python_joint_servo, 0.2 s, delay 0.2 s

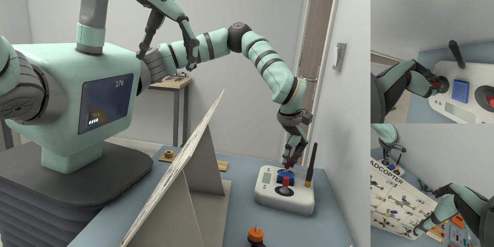R joints 148 74 -78 127 -105 112 -131, 358 -113 357, -8 0 -100, 100 0 -8, 81, tips 13 -10 103, 18 89 104, 3 90 105. L joints 117 60 -112 96 116 -82 137, 567 217 72, -19 -28 -94, -52 -78 34, 9, tips 12 -26 104, 20 -46 107, 5 -49 106. Torso joints 165. Base. Camera 592 -529 402, -40 86 -32, 90 43 4
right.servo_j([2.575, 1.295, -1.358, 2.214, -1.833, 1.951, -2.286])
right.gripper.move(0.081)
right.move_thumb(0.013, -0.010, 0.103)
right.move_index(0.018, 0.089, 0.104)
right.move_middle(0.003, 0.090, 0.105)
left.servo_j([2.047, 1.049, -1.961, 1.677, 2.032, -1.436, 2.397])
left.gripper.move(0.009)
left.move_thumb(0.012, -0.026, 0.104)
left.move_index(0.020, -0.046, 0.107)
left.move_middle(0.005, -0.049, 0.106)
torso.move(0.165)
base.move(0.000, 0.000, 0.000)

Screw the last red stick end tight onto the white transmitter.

left.servo_j([1.894, 1.151, -1.762, 1.716, 1.866, -1.282, 1.545])
left.gripper.move(0.000)
left.move_thumb(0.013, -0.037, 0.100)
left.move_index(0.018, -0.041, 0.103)
left.move_middle(0.005, -0.042, 0.102)
